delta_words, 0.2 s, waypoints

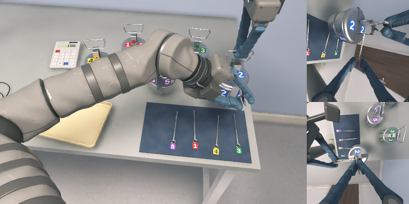R 224 422 493, 0 100 0, -1 0 100, 0. L 223 483 387, 77 63 7, 64 -77 0, 16. Camera 1490, 1 79 62, 100 -1 0

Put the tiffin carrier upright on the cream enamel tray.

R up 1 L right 1 near 5 close 3
